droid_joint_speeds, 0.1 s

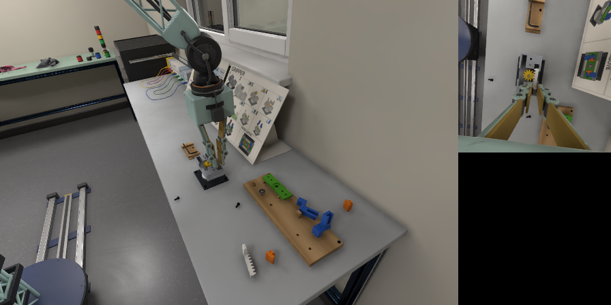R joints 13 56 85 0 39 -104, 899 -201 96, 0 0 -100, 100 1 0, 15. Torso joints 167. Base. Camera 695 -780 557, 32 75 -58, 89 -45 -8

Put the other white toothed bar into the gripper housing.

[0.00, -0.04, 0.00, 0.00, 0.05, 0.00, 0.88, 0.000, 0.000, 0.000, 0.00]
